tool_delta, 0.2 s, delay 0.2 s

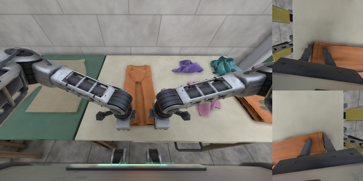R 97 442 158, 0 100 7, -2 7 -100, 40. L -47 445 154, 0 100 6, 2 -6 100, 40. Base. Head 0 52. Camera 1240, 0 79 62, 100 0 0

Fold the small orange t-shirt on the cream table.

R500500505 L500500504500500500500
